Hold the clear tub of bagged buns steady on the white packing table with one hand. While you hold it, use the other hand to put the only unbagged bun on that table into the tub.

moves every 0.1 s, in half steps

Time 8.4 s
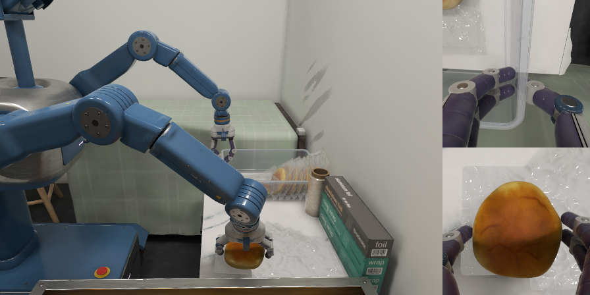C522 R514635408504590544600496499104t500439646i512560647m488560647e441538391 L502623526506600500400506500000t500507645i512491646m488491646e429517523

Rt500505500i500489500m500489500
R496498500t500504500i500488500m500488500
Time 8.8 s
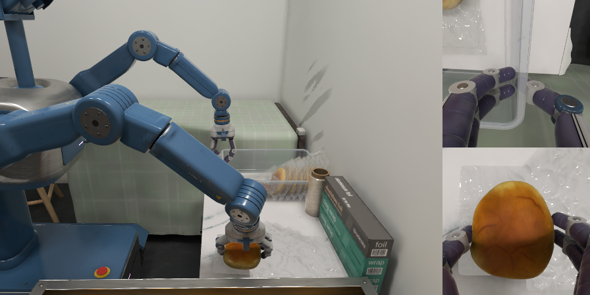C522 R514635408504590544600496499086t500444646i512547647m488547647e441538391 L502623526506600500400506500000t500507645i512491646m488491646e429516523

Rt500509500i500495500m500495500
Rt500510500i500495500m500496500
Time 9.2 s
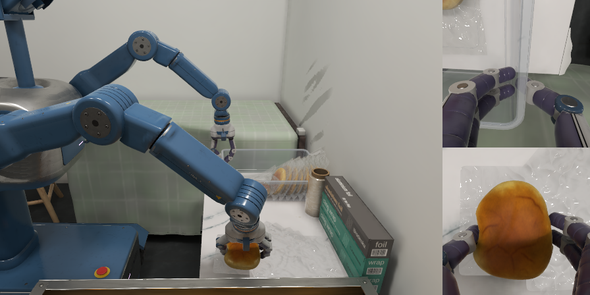C522 R514635408504590544600496499077t500451645i512545647m488545647e441538391 L502623526506600500400506500000t500507645i512491646m488491646e429516523

Rt500505500i500492499m500492499
Rt500508500i500490499m500490499
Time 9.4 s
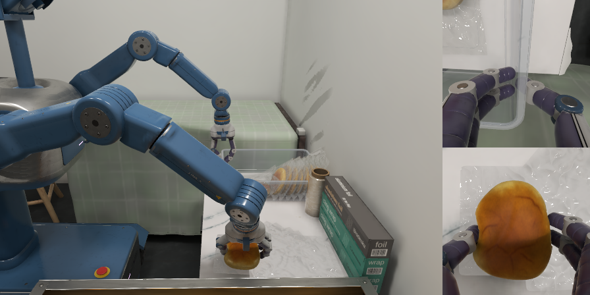C522 R514635408504590544600496499074t500451645i512543646m488542646e441538391 L502623526506600500400506500000t500507645i512491646m488491646e429516523

Rt500510500i500490499m500491499
Rt500510500i500491500m500492500
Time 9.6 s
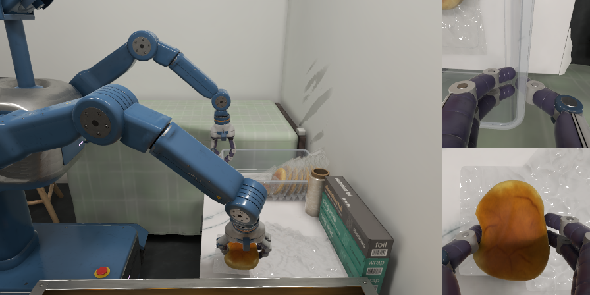C522 R514635408504590544600496499067t500454646i512539646m488538646e441538391 L502623526506600500400506500000t500507645i512491646m488491646e429516523

Rt500509500i500492500m500492500
hold
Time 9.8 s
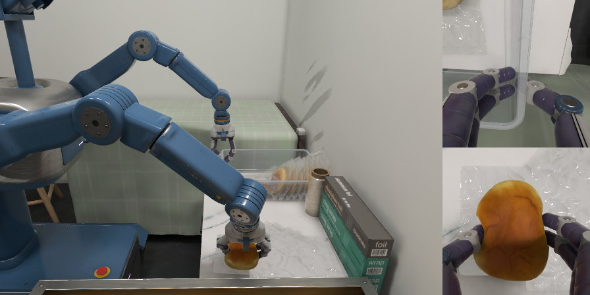C522 R514635408504590544600496499062t500456646i512537646m488536646e441538391 L502623526506600500400506500000t500507645i512491646m488491646e429516523

Rt500505500
Rt500503500i500496500m500497500
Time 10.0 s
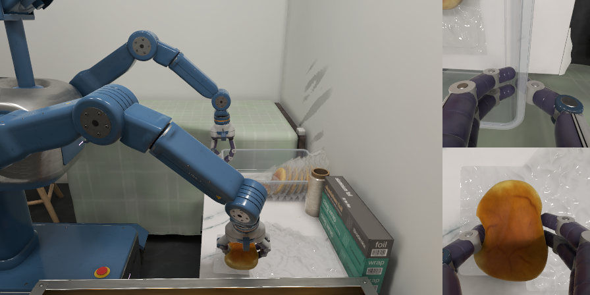C522 R514635408504590544600496499060t500457646i512535646m488534646e441538391 L502623526506600500400506500000t500507645i512491646m488491646e429516523

R494482499i500497500
R494462499t500502500
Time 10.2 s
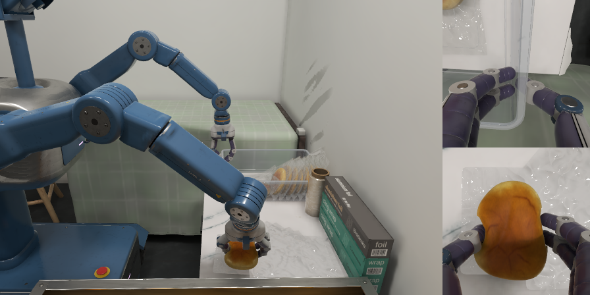C522 R514633408504590544600496499060t500457646i512535646m488534647e441537391 L502623526506600500400506500000t500507645i512491646m488491646e429517523

R494432499i500498500m500498500
R494410499t500501500
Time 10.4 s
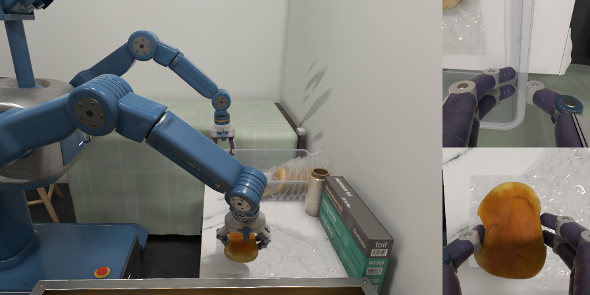C522 R514628408504590544600496499061t500457646i512535647m488534647e439533391 L502623526506600500400506500000t500507645i512491646m488491646e429516523

R491398507
R489396515i500498500m500498500
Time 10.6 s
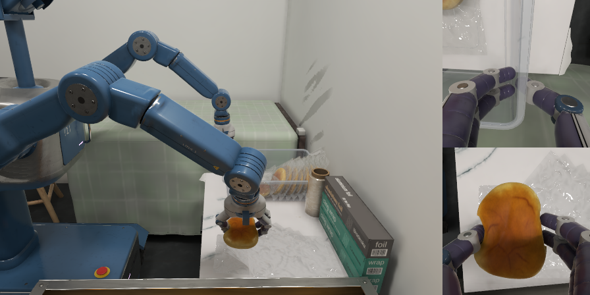C522 R513615409504590544600496499062t500456646i512535647m488535647e436527391 L502623525506600500400506500000t500507645i512491646m488491646e429517523

R488414523
R487438527
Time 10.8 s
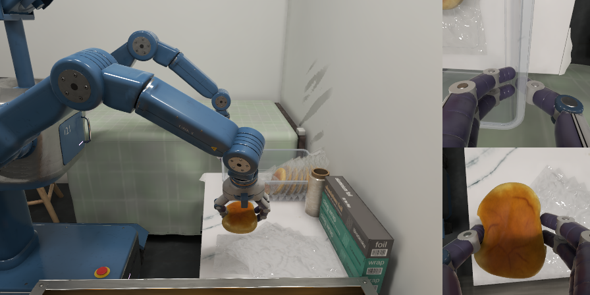C522 R513607412504590543600496499062t500456646i512536647m488535647e433521392 L502623526506600500400506500000t500507645i512491646m488491646e429517523

R492464519 Li500509496
R495484510
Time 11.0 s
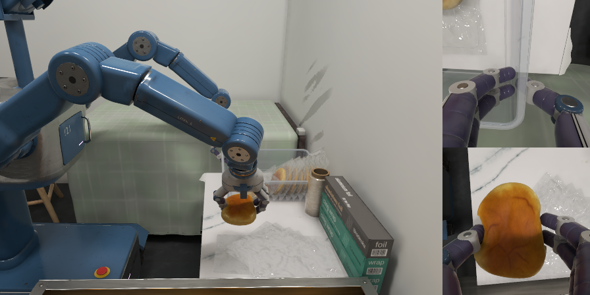C522 R512604414504590543600496499062t500456646i512536647m488535647e432519394 L502623526506600500400506500000t500507645i512491646m488491646e429517523

R496496502
hold
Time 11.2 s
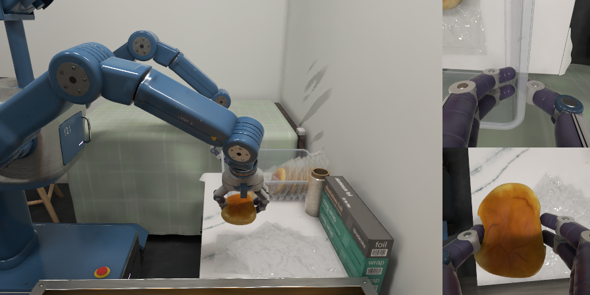C522 R512604414504590543600496499062t500456646i512536647m488535647e432519394 L502623526506600500400506500000t500507645i512491646m488491646e429517523

Ri500498500
R499498514
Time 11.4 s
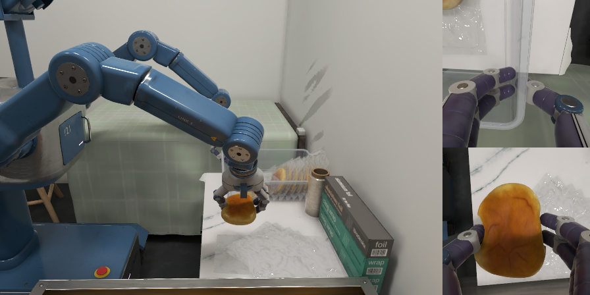C522 R512604414504590544600496499062t500456646i512536647m488535647e432519394 L502623526506600500400506500000t500507645i512491646m488491646e429516523

R503498536502502498500
R508498567503502494500
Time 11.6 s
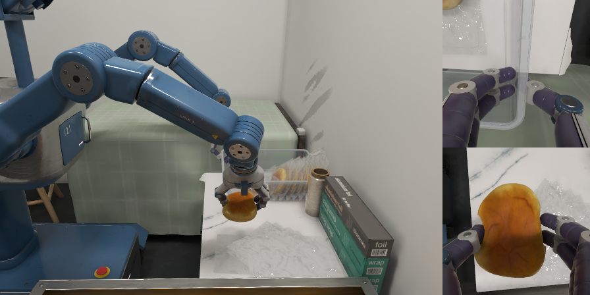C522 R513604419505590544600495498062t500456646i512536647m488535647e433519396 L502623526506600500400506500000t500507645i512491646m488491646e429516523

R512496589505502492500
R515496602505500492500
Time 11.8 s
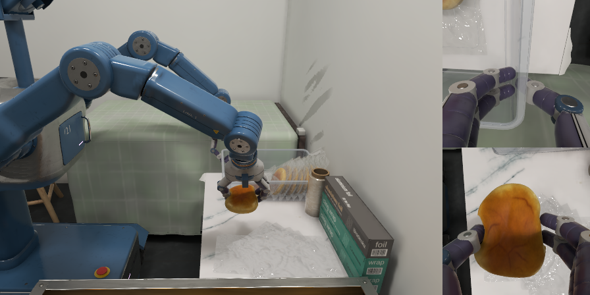C522 R515604429507589545600493498062t500456646i512536647m488535647e433519401 L502623526506600500400506500000t500507645i512491646m488491646e429516523

R514496606507502493500
R514496606507502493500m500498500
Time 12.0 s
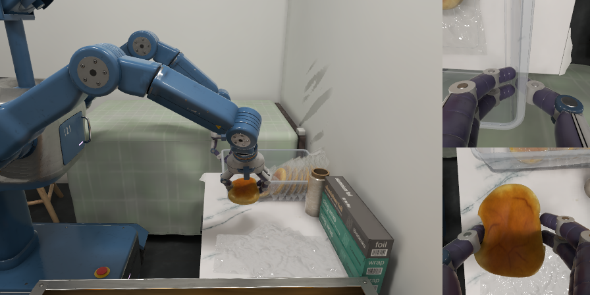C522 R517604439510588547600491497062t500456646i512536647m488535647e434519408 L502623526506600500400506500000t500507645i512491646m488491646e429516523

R516496606507502493500
R516496608507502491500
